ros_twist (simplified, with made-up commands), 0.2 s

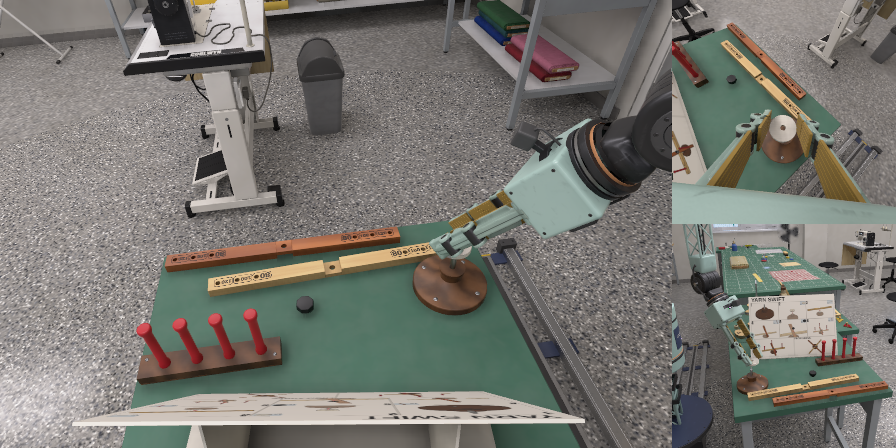R 494 -500 135, 42 -43 -80, -73 -69 -2, 51. Camera 718 -30 623, -5 -73 -68, -99 12 -5

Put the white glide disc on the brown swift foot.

twist: {linear: {x: -0.026, y: -0.009, z: -0.021}, angular: {x: 0.00, y: 0.00, z: 0.00}}
gripper: {position: 0.041}
